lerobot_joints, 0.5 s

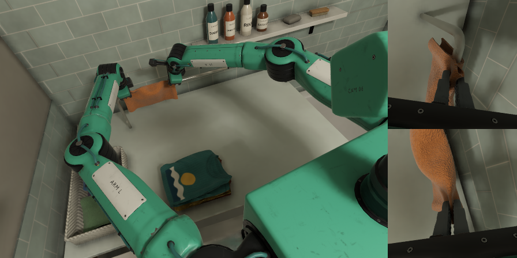R joints 96 -7 -112 36 -88 51 -30, 878 71 225, 56 14 -82, 82 -25 52, 5. L joints 87 25 -86 44 83 -58 -76, 910 266 220, 51 -13 -85, 85 -8 52, 10. Torso joints 695. Base. Camera 35 250 820, 65 -19 -74, -41 -90 -13
{"right_j1.pos": 95.6, "right_j2.pos": -6.9, "right_j3.pos": -111.8, "right_j4.pos": 36.2, "right_j5.pos": -87.6, "right_j6.pos": 50.5, "right_j7.pos": -29.7, "right_grip.pos": 5, "left_j1.pos": 87.5, "left_j2.pos": 24.6, "left_j3.pos": -86.1, "left_j4.pos": 44.4, "left_j5.pos": 82.9, "left_j6.pos": -58.3, "left_j7.pos": -75.9, "left_grip.pos": 9, "t1.pos": 695.3, "forward.pos": 0.0, "left.pos": 0.0, "turn_left.pos": 0.0}

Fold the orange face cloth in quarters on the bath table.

{"right_j1.pos": 96.1, "right_j2.pos": -6.4, "right_j3.pos": -112.2, "right_j4.pos": 37.8, "right_j5.pos": -88.2, "right_j6.pos": 50.2, "right_j7.pos": -28.3, "right_grip.pos": 6, "left_j1.pos": 87.7, "left_j2.pos": 25.0, "left_j3.pos": -86.1, "left_j4.pos": 45.4, "left_j5.pos": 82.7, "left_j6.pos": -58.5, "left_j7.pos": -75.3, "left_grip.pos": 8, "t1.pos": 695.3, "forward.pos": 0.0, "left.pos": -0.1, "turn_left.pos": 0.0}
